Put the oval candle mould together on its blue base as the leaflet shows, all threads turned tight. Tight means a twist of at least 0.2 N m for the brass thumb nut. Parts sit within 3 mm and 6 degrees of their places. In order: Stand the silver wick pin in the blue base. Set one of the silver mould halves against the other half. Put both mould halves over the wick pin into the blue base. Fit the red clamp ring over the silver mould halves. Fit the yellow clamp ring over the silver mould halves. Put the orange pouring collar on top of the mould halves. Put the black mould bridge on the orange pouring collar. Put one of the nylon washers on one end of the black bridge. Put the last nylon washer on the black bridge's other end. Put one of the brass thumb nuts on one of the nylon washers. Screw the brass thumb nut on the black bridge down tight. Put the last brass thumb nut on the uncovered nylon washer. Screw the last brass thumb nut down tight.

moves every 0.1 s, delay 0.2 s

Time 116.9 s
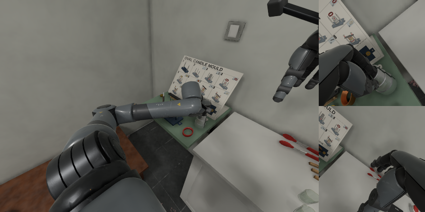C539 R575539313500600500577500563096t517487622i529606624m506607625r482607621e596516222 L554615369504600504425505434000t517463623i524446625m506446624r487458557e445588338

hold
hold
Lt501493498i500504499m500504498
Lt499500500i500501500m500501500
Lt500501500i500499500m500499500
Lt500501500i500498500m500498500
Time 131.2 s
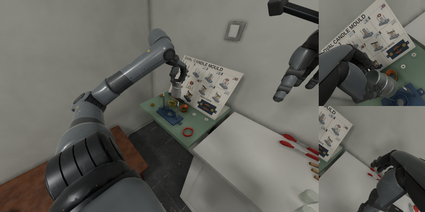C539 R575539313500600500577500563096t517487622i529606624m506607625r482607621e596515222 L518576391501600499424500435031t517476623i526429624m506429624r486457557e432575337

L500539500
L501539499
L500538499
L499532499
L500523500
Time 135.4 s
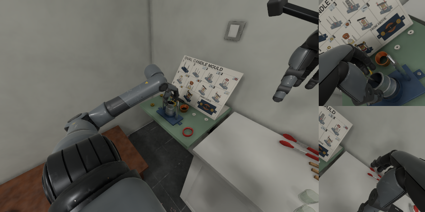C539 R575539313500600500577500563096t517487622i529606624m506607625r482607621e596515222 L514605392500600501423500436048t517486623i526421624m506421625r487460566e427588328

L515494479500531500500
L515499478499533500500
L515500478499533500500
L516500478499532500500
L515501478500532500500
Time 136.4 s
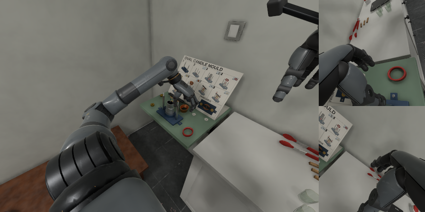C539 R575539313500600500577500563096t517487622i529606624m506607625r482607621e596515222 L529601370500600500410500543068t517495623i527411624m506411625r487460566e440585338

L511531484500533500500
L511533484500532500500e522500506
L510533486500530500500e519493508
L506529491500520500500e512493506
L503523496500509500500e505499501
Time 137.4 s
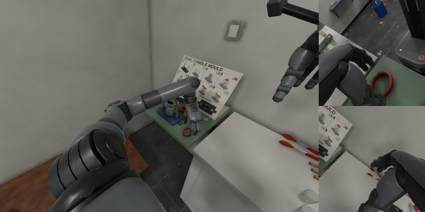C539 R575539313500600500577500563096t517487622i529606624m506607625r482607621e596516222 L537627358500600499470501595068t517495623i527411624m506411625r487460566e457586342

L500506500
L501513501
L501515501
L500513500
L500508500
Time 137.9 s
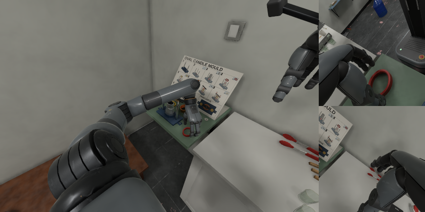C539 R575539313500600500577500563096t517487622i529606624m506607625r482607621e596516222 L538631358500600499470501595068t517495623i527411624m506411625r487460566e458588342

hold
hold
Lt500496500i500504500m500503500
Lt500494500i499506500m500505500
Lt500494500i499506500m500505500
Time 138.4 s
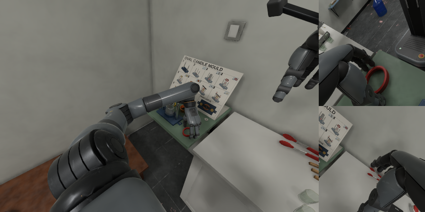C539 R575539313500600500577500563096t517487622i529606624m506607625r482607621e596516222 L538633359500600499469500595067t517495623i527412624m506411625r487460566e457589341

Lt500495500i499506500m500505500
Lt500496500i499505500m500505500
Lt500496500i500505500m500505500
Lt500501500i500500501m500505500
Lt500501500i500499500m500505500
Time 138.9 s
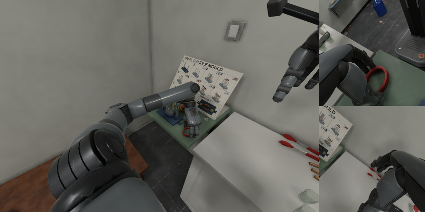C539 R575539313500600500577500563096t517487622i529606624m506607625r482607621e596516222 L538633359500600499469500595053t517489623i527420625m506420625r487460566e457589341

Lm500505500
Lm500505500
Lt500496500i500501500m500501500
Lt500489500i500504500m500502499r500500498
Lt501483498i499507499m500505498r500500497
Lt501483498i499507499m500508497
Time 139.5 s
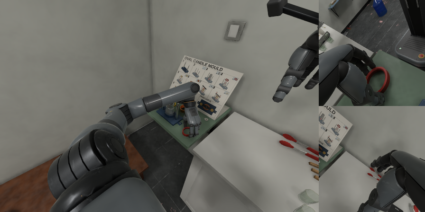C539 R575539313500600500577500563096t517487622i529606624m506607625r482607621e596516222 L538633359500600499469500595052t517490623i527419625m506425625r487460566e457589341

Lt501484498i499509499m500510498r500500497
Lr500500497
Lt501484498
Lr500500497
hold
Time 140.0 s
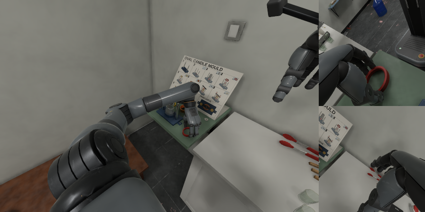C539 R575539313500600500577500563096t517487622i529606624m506607625r482607621e596516222 L538633359500600499469500595048t517487624i527421624m506425625r487460561e457589341

L500498500
L500487500500499500500r500499498
L499474502500496500500
L495462506500487500500
L492454511500479500500r500499499
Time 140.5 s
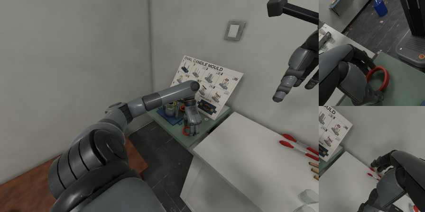C539 R575539313500600500577500563096t517487622i529606624m506607625r482607621e596516222 L538630359500600499468501595048t517487624i527421624m506425625r487459558e457588341

L490450513500474500500
L490450513500473500500
L490450514500472500500e476475500
L490452516500471500500
L486462520500470500500
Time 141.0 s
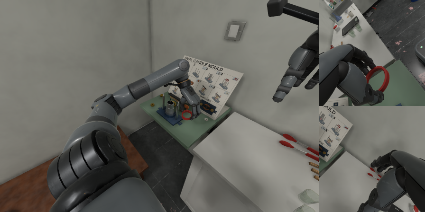C539 R575539313500600500577500563096t517487622i529606624m506607625r482607621e596516222 L533601366500600500427500569048t517487624i527421624m506425625r487458557e444576342

R500499499 L483476525499469500500
L479489531499467500500
L477498534500467500500
L477505534501468500500
R500500500 L478512532500469501500
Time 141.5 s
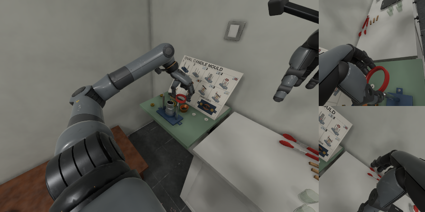C539 R575539313500600500577500563096t517487622i529606624m506607625r482607621e596515222 L523589381500600499401500515048t517487624i527421624m506425625r487458557e431567338

L482523527500473501500
L486532521501479500500
L492531511501488500500
L498525503
L500514500
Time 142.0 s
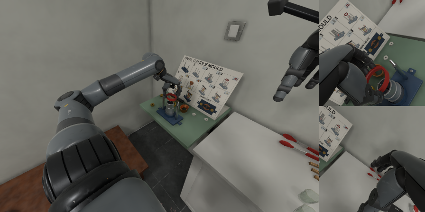C539 R575539313500600500577500563096t517487622i529606624m506607625r482607621e596515222 L514601394500600499404500471048t517487624i527421624m506425625r487458557e424571332

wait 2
R500500500 L500500499
hold
L500500500500501500500
L500501499501501500500
L500508499
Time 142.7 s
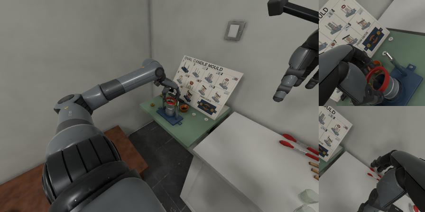C539 R575539313500600500577500563096t517487622i529606624m506607625r482607621e596515222 L514605394500600500404500471048t517487624i527421624m506425625r487458557e424572332

L500516499
L500519500
L500518500
L499515500e499504498
L500512499e499501499
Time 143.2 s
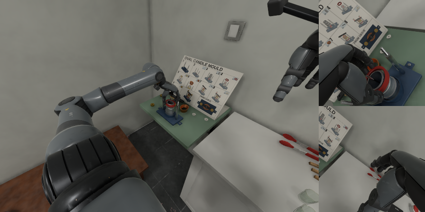C539 R575539313500600500577500563096t517487622i529606624m506607625r482607621e596515222 L514611394500600500404500472048t517487624i527421624m506425625r487458557e423574331

L500512499
L500513500
L500514500
L500513500
L500508500
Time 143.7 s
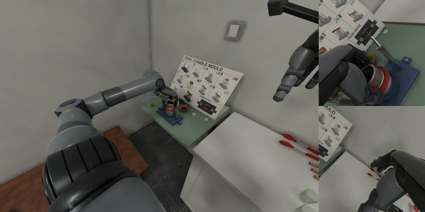C539 R575539313500600500577500563096t517487622i529606624m506607625r482607621e596515222 L514618393500600500404500472048t517487624i527421624m506425625r487458557e423576330

hold
hold
Lt502488499i499506500m500507498r500499499
Lt501496500i500502500m500502500r500499500
Lt500501500i500499500m500499500r500501500
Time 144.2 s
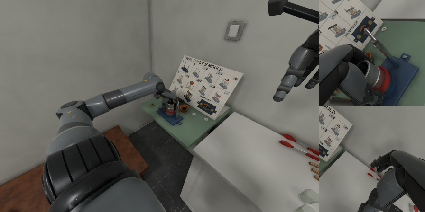C539 R575539313500600500577500563096t517487622i529606624m506607625r482607621e596515222 L514622394500600501404500472048t517487624i527420625m506425625r487458557e423578330

Lt499501500i500499500r500501501
Lt499501500i500498500m500498500
Lt500502500i500498500m500498500
Lt500505500i501495500m500492500r500500501
Lm500491500r500501505
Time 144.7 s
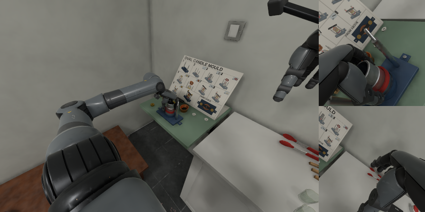C539 R575539313500600500577500563096t517487622i529606624m506607625r482607621e596515222 L514622394500600501404500472053t516490624i527418625m506422625r487458557e423578330

Lt500502500r500501505
Lr500501506
Lr500501505
hold
Lr500500502
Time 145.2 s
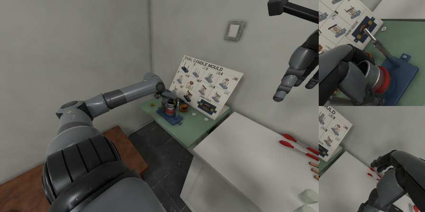C539 R575539313500600500577500563096t517487622i529606624m506607625r482607621e596515222 L514622394500600501404500472063t516493624i527414625m506413625r487460565e423578330

hold
hold
L500488500
L500475500
L500463499
L500454501500501500500
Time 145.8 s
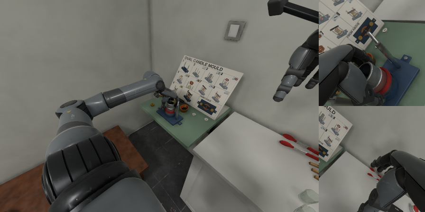C539 R575539313500600500577500563096t517487622i529606624m506607625r482607621e596515222 L514617394500600501404500472063t516493624i527414625m506413625r487460566e423576330

L502452507500503500500
L504457516500506500500
L507473531499510500500
L509491544499513500500
L511506548500515500500
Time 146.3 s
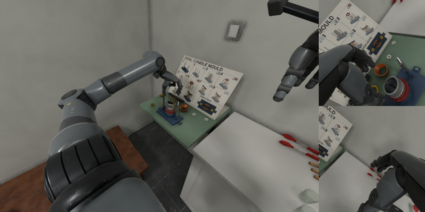C539 R575539313500600500577500563096t517487622i529606624m506607625r482607621e596515223 L516595401500600500402500481063t516493624i527414625m506413625r487460566e431568338

L511518544501516500500
L509533530501514500500
L506544516501512500500
L502549509501510500500
L500548507501508500500
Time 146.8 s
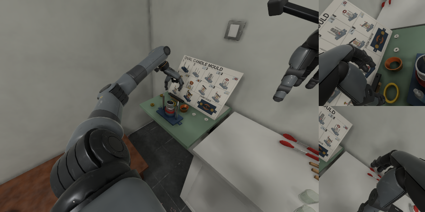C539 R575539313500600500577500563096t517487622i529606624m506607625r482607621e596515222 L520608420500600499400500508063t516493624i527414625m506413625r487460566e457571347

L500539504501505501500
L501528502
L501514501
L500504500500500500500
hold
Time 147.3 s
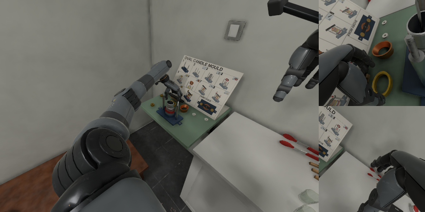C539 R575539313500600500577500563096t517487622i529606624m506607625r482607621e596515222 L520627422500600500401500516063t516493624i527414625m506413625r487460566e466575347

hold
L499507499
L499514498
L499517498
L500514499
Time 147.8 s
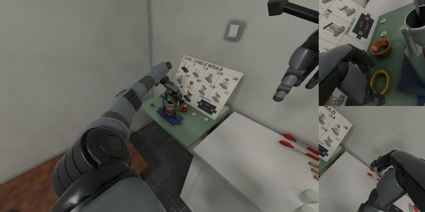C539 R575539313500600500577500563096t517487622i529606624m506607625r482607621e596515222 L520630422500600500401500516063t516493624i527414625m506413625r487460566e466576347

L500508500
hold
hold
Lt500498500i500503500m500503500
Lt500495500i500505500m500505500
Lm500505500
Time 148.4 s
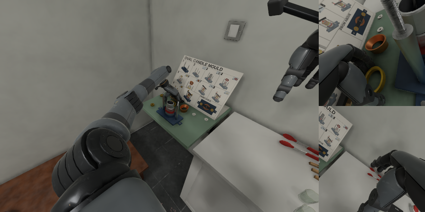C539 R575539313500600500577500563096t517487622i529606624m506607625r482607621e596515222 L520634421500600500401500516062t516493624i527414625m506414625r487460566e468577347

Lt500496500i500505500m500505500
Lt500496500i500505500m500506500
Li500501500m500506500
Lt500501500i500499500m500506500
Lt501500500i500501500m500501500
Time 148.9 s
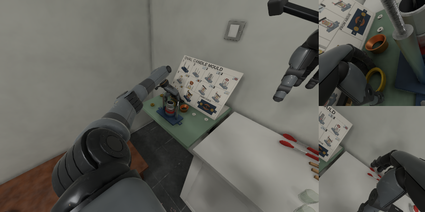C539 R575539313500600500577500563096t517487622i529606624m506607625r482607621e596515222 L520633421500600500401500516051t516488624i527420625m506422625r487460566e468577347

Lt501493500i500504500m500503499r500500499
Lt501486499i499507500m500505498r500500497
Lt501482498i499508499m500507498
Lr500500497
Lt501483498i499509499m500509498r500500497
Lr500500497
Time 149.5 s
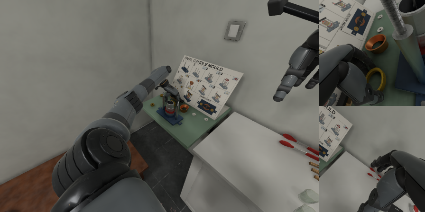C539 R575539313500600500577500563096t517487622i529606624m506607625r482607621e596515222 L520633421500600500401500516048t516487624i526421625m506424625r487460563e468577347

Lr500500497
L500498500r500500497
L500488499
L500474497r500499498
L498461493
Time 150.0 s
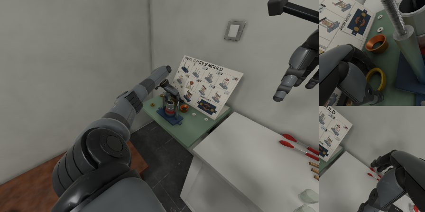C539 R575539313500600500577500563096t517487622i529606624m506607625r482607621e596515222 L520633421500600499401500516048t516487624i526421625m506424625r487460559e467577346

L497453488e473488500
L497450486m500508498r500499499e474484500
L497449485499499500500
L497451481
L495458475499499500500
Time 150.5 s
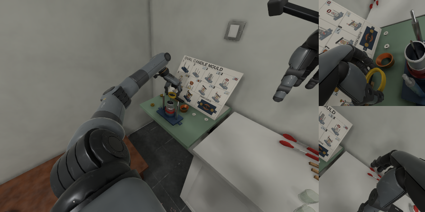C539 R575539313500600500577500563096t517487622i529606624m506607625r482607621e596515222 L519609416499600500401499516048t516487624i526421625m506424625r487458557e456572347

L492474464
L490492455500499500500
L491510457
L494522467
L497527483
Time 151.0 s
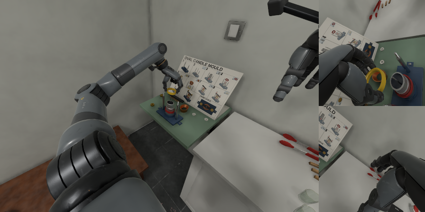C539 R575539313500600500577500563096t517487622i529606624m506607625r482607621e596515222 L515596397499600501401499514048t516487624i526421625m506424625r487458557e434567340

L500524496
L501514500499500499500
L500505500
hold
hold
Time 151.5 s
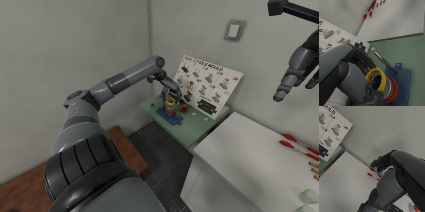C539 R575539313500600500577500563096t517487622i529606624m506607625r482607621e596515222 L514605392500600499401500514048t516487624i526421625m506424625r487458557e429571336

L499499501499497501500
L499500502498496502500
L500503502499497502500
L500506500
L500507499
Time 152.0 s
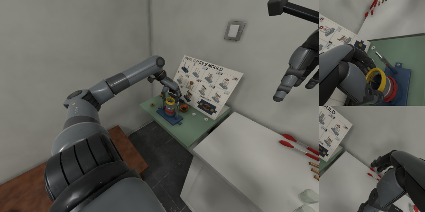C539 R575539313500600500577500563096t517487622i529606624m506607625r482607621e596515222 L514606392498600498400498510048t516487624i526421625m506424625r487458557e430570336

L500508500
L500510500
L500512500
L500513500
L500512500
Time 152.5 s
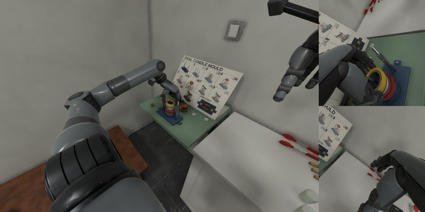C539 R575539313500600500577500563096t517487622i529606624m506607625r482607621e596515222 L514611392498600498400498509048t516487624i526421625m506424625r487458557e429572336

L500507500
hold
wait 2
Lt501491499i500504499m500504499
Lt500501500i500501500m500501500
Li500499500m500499500
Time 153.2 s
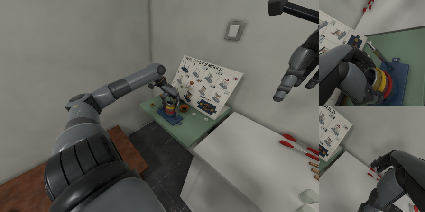C539 R575539313500600500577500563096t517487622i529606624m506607625r482607621e596515222 L514614392498600498400498509048t516487624i526421625m506424625r487458557e429574336

Lt500501500i500498500m500498500
Lt500501500i500498500m500497500
Lt500502500i500497500m500497500
L500500499t500504500i500497500m500497500
Lt500501500m500495500r500501504
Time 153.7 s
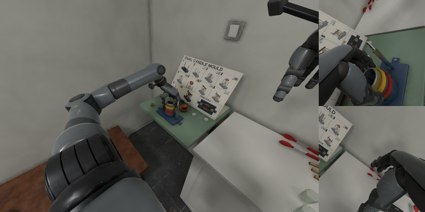C539 R575539313500600500577500563096t517487622i529606624m506607625r482607621e596515222 L514614392498600498400498509052t516489624i527419625m506422625r487458557e430574336

Li500499500r500502506
Lt501499500r500502506
Lr500501505
Lr500500504
Lt500499500
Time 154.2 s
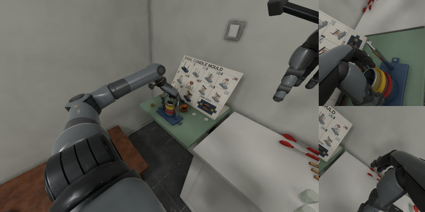C539 R575539313500600500577500563096t517487622i529606624m506607625r482607621e596515222 L514614392498600498400498509058t516491624i527416625m506416625r487460563e429574336

hold
hold
L500490500e499493501
L501479501500501500500t500503500i500497500m500497500e500490502
L507472504500505499500e510490508
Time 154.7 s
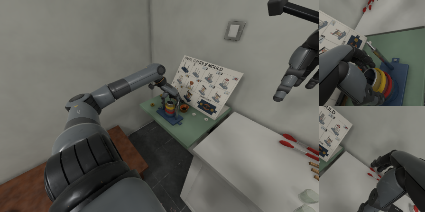C539 R575539313500600500577500563096t517487622i529606624m506607625r482607621e596515222 L514614392498600498400498509058t517490624i527416625m506416625r487460566e429574336

L514474508500509499500e522494514
L524493514500515500500e538504518
L533515518501521500500
L537525519501523499500
R501500500 L536525518501523499500
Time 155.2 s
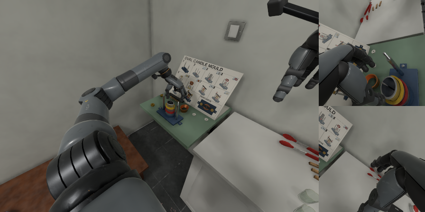C539 R575539313500600500577500563096t517487622i529606624m506607625r482607621e596516223 L522606397499600498404499527063t517493624i527414625m506413625r487460566e439571342

L532524516501521499500
L527524513501517499500
L515522508501510499500
L505519503
R498500500 L499512501501500500500
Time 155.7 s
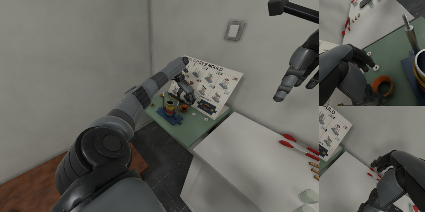C539 R575539313500600500577500563096t517487622i529606624m506607625r482607621e596515222 L539620405500600499421501561063t517493624i527414625m506413625r487460566e476573348

hold
L499500501
hold
hold
L501506500500501500500
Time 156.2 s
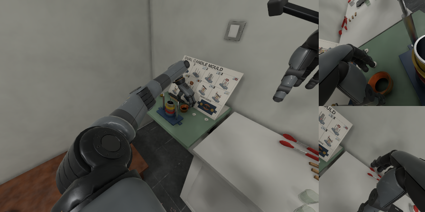C539 R575539313500600500577500563096t517487622i529606624m506607625r482607621e596515222 L539624406500600500422500562063t517493624i527414625m506413625r487460566e481573347

L501512500
L502514500500501500500
R501500500 L501513500
L500512499
L500510499
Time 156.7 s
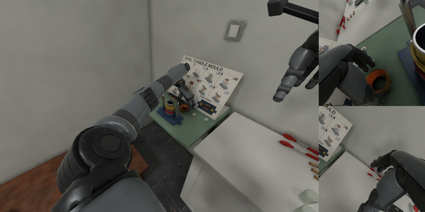C539 R575539313500600500577500563096t517487622i529606624m506607625r482607621e596515222 L539630406500600499423500563063t517493624i527414625m506413625r487460566e485573346

L500506500
L499502501
hold
Lt500498500i500503500m500503500
Lt500495500i500505500m500505500
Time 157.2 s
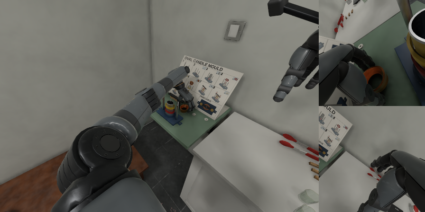C539 R575539313500600500577500563096t517487622i529606624m506607625r482607621e596515222 L539633406500600499423500563063t517493624i527414625m506413625r487460566e486574346

Lm500505500
Lt500496500i500505500m500505500
Lt500496500i500505500m500505500
Li500505500m500505500
Lt500496500i500505500m500505500
Lt500496500i500505500m500506500
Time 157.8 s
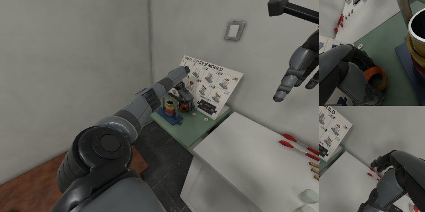C539 R575539313500600500577500563096t517487622i529606624m506607625r482607621e596515222 L539633406500600499423500563049t517487624i526421625m506421625r487460566e486574346

Lt500500499i500501500m500501500
Lt500494499i500502500m500502499r500500499
Lt501487498i500505499m500505498r500500497
Lt501483498i500507499m500507498
Lr500500497
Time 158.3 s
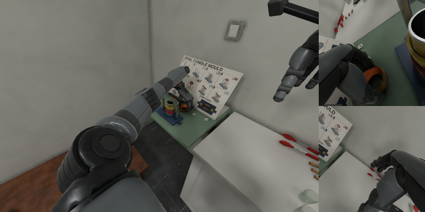C539 R575539313500600500577500563096t517487622i529606624m506607625r482607621e596515222 L539633406500600499423500563045t517486623i526424625m506424625r487460566e486574346

Lt501484498i499509499m500509498r500500497
hold
Lr500500497
Lr500500497
L500497499
L500487499500499500500
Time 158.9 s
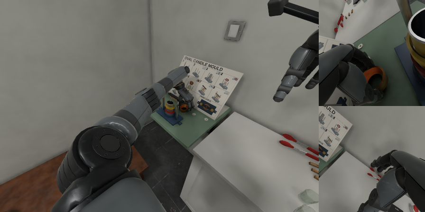C539 R575539313500600500577500563096t517487622i529606624m506607625r482607621e596515222 L539633406500600499423500563043t516484623i526425625m506425625r487460560e486574346

L498475499500496500500t502483498r500499498
L495466498500488500500
L492461496500480500500
L489456494500474500500r500498499e445499500
L489451493500471500500e446491497
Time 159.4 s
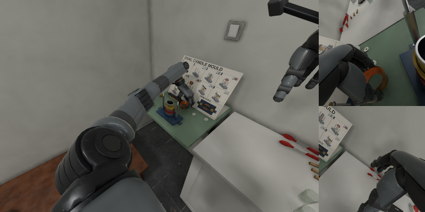C539 R575539313500600500577500563096t517487622i529606624m506607625r482607621e596515222 L538624405500600500417500556043t517484624i526425625m506425625r487459557e476575347

L488451492500469500500e451487495
L487454491499469499500e455485492
L484466489499469499500e456483489
L478481487499468500500e451480483
L473493485499468500500e450478478
